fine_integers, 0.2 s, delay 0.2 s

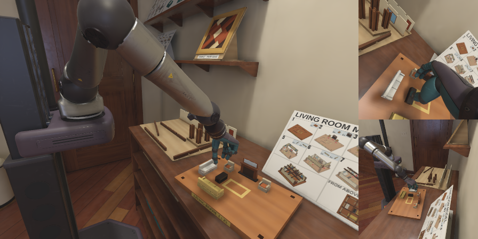R 508 -244 100, 0 -1 -100, 98 19 0, 42, tips 15 17 124, 24 72 126, 6 76 125, -10 40 65, -21 39 59. Base. Camera 71 -690 460, 46 83 -32, 88 -48 2
50785,-24432,9963,19954,24156,-130,4226,1545,1687,12434,2379,7214,12558,621,7612,12523,-991,4012,6530,-2117,3887,5944,0,0,0

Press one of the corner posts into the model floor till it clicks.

55293,-13911,12700,20610,23649,-140,3118,1547,2593,12326,2378,6725,12460,626,7086,12423,-989,4005,6487,-2137,3954,5840,0,14,-1
